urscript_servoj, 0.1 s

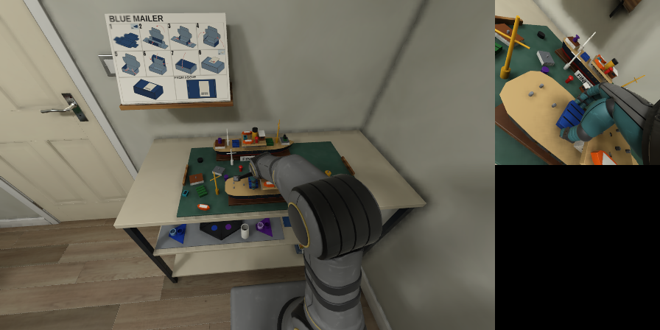R joints -33 13 -22 116 -8 16 21, 514 91 87, 0 3 -100, 100 -2 0, 46, tips 12 9 104, 18 68 105, 3 68 105. Torso joints 468. Base. Head -5 44. Camera 22 152 645, 72 -6 -69, -8 -100 0
servoj([-0.5724, 0.2287, -0.3895, 2.0167, -0.1368, 0.2768, 0.3688])
rq_move(108)
set_thumb([0.012, 0.009, 0.104])
set_index([0.018, 0.068, 0.105])
set_middle([0.003, 0.068, 0.105])
set_torso([0.468])
set_base([0.000, 0.000, 0.0000])
set_head([-0.0819, 0.7600])

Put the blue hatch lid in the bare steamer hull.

servoj([-0.5693, 0.2421, -0.3873, 2.0235, -0.1338, 0.2579, 0.3696])
rq_move(155)
set_thumb([0.012, 0.020, 0.103])
set_index([0.018, 0.060, 0.105])
set_middle([0.003, 0.063, 0.104])
set_head([-0.0829, 0.7600])
